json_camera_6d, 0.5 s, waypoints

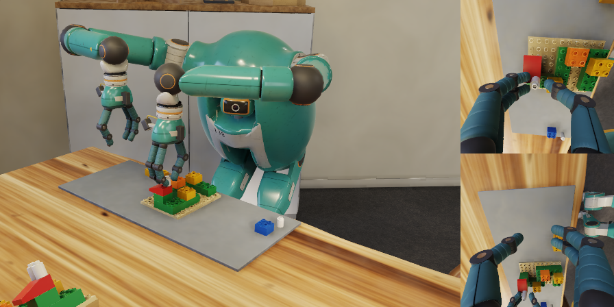R -302 -43 1299, -3 93 36, 61 -27 74, 45, tips 0 -31 145, 12 30 147, -12 30 146. L -147 56 1138, -6 95 31, 61 -21 76, 22, tips 0 20 145, 12 -19 146, -12 -19 146. Base. Camera 552, 3 -93 -36
{"right": {"position": [-0.302, -0.043, 1.299], "rotation": [-0.788, -0.240, 0.566, 0.615, -0.267, 0.742], "gripper": 0.045, "thumb": [0.000, -0.031, 0.145], "index": [0.012, 0.030, 0.147], "middle": [-0.012, 0.030, 0.146]}, "left": {"position": [-0.147, 0.056, 1.138], "rotation": [-0.788, -0.234, 0.569, 0.612, -0.211, 0.762], "gripper": 0.022, "thumb": [0.000, 0.020, 0.145], "index": [0.012, -0.019, 0.146], "middle": [-0.012, -0.019, 0.146]}, "base": [0.000, 0.000, 0.000]}

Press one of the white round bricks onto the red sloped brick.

{"right": {"position": [-0.302, -0.043, 1.297], "rotation": [-0.789, -0.234, 0.568, 0.614, -0.277, 0.739], "gripper": 0.044, "thumb": [0.000, -0.032, 0.145], "index": [0.012, 0.030, 0.147], "middle": [-0.012, 0.030, 0.146]}, "left": {"position": [-0.155, 0.035, 1.119], "rotation": [-0.788, -0.237, 0.568, 0.608, -0.155, 0.779], "gripper": 0.022, "thumb": [0.000, 0.020, 0.145], "index": [0.012, -0.019, 0.146], "middle": [-0.012, -0.019, 0.146]}, "base": [0.000, 0.000, 0.000]}
